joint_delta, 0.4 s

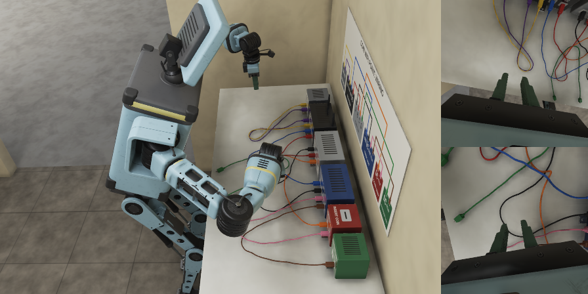R joints 95 44 -86 117 82 -76 -27, 408 -125 874, -5 24 -97, 99 17 -1, 28. L joints 120 79 -86 130 95 -95 52, 376 350 1023, 8 0 -100, 0 -100 0, 28. Torso joints 437. Base. Camera 391 -1251 2042, -10 75 -65, 99 5 -9

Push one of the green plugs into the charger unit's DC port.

R498484481549558457194500
